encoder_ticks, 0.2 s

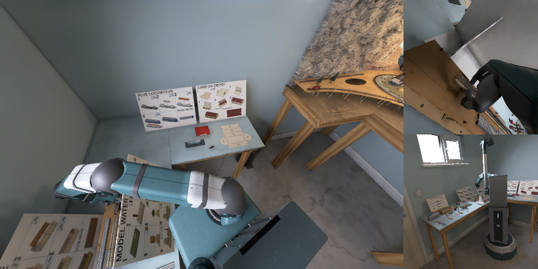R joints -52 68 61 89 159, 375 405 86, -20 9 -98, -36 -93 -1, 9, tips 17 29 107, 18 62 108, 7 44 67. Torso joints 772. Base. Camera 4 133 858, 53 -34 -78, -54 -84 0
1452,2824,2738,3066,3862,9,17,29,107,18,62,108,7,44,67,772,0,0,2048

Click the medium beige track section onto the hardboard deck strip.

1452,2834,2733,3060,3861,6,17,31,105,18,59,106,7,44,66,772,0,0,2048
